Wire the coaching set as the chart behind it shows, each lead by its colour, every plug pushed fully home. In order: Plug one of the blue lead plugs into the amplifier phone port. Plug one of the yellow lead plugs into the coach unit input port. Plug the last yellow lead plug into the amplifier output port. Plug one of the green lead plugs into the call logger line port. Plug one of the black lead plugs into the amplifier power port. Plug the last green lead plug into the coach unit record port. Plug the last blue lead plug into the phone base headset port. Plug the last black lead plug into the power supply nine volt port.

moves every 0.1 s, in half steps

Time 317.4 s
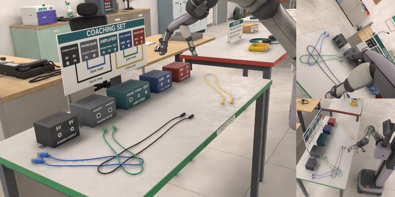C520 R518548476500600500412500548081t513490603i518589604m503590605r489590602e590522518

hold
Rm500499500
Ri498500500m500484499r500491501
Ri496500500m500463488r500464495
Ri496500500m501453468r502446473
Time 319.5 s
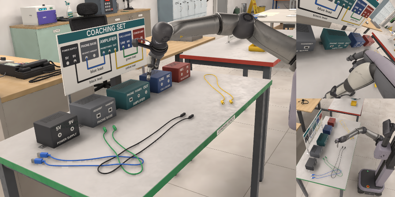C520 R496583548475597500504501600061t513489603i513589604m505536563r492533556e581541538

R503506511
hold
hold
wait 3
R502496496
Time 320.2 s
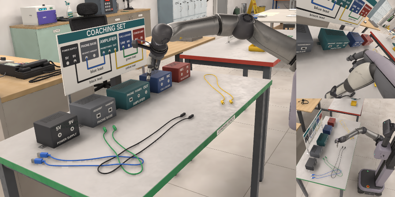C520 R496583549474597501505500600061t513489603i513589604m505536563r492533556e581541539

hold
hold
hold
R501506499t500503501i500497501
R501516499t500511501i500489501
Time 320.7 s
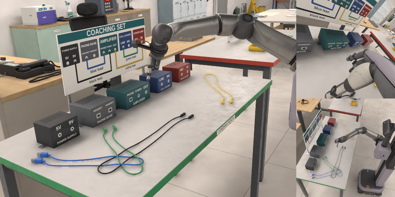C520 R496584548474597501505500600058t513491604i513587605m505536563r492533556e581541539

R501534499t500511501
R501550499t500513500i500487500
R501566499t500510500i500488500
R501574499t500512500i500487500
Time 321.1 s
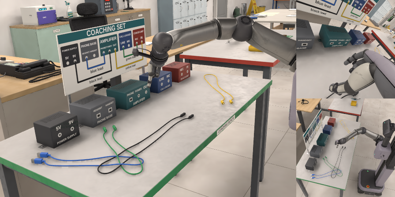C520 R496592548474597501505500600034t513506605i513570605m505536563r492533556e581543540

R501578499t500513500i500487500
R503580497t500511500i500489500
R503580497t500509500i500495500
R501580499501500501500t500498500i500499500
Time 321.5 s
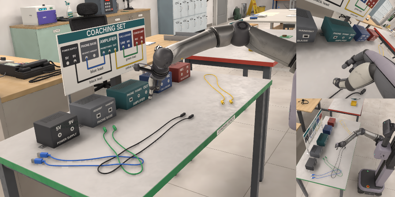C520 R496606548474597501505500600016t513519605i513559605m505536563r492533556e579548542

R500576497t501512497i502485496m500500498r500501499
R501570499t500503500i500498500m500501500r500501500
R502554496t501517496i501486496m500500499r500500499
R503538497t504532485i505472485m500500498r500500498
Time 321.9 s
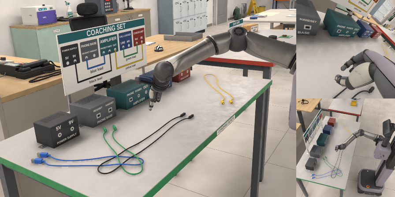C520 R496617548474597502505500600000t513529603i514547603m505537562r491534555e577553542

R501520499t499496501i499506501m500500501r500500501
R501510499m500500501r500500501
hold
hold
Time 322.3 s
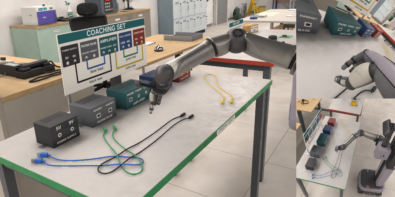C520 R496619548474597502505500600011t512523604i513556605m505537562r491534555e577554542

hold
hold
B501502500
B503507499
B506515498
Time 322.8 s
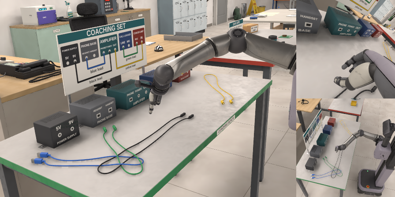C520 R496619548474596502505500600013t512521605i513557605m505537562r491534555e576554542

B510524497
B514532495
B517538494
B519544494
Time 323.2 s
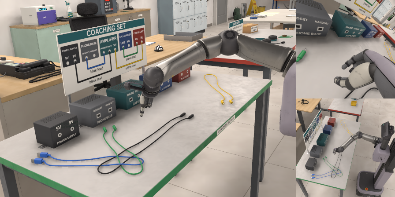C520 R486619541474596502507500600013t512521605i513557605m505537562r491534555e566554534

B522550493
B524555492
B525559492
B526562492
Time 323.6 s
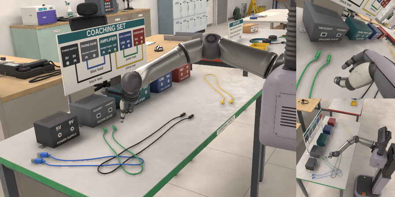C520 R467619529474597503509500600013t512521605i513557605m505537562r491534555e547554520

B528564491
B528565490
B528565491
B527563491
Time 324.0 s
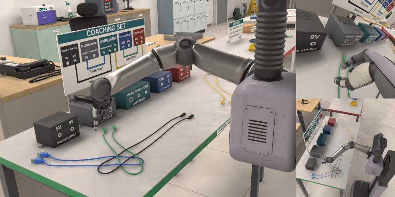C520 R445619515474597503512500599013t512521605i513557605m505537562r491534555e525554504

B527561491
B525557492
B523553493
B521548493
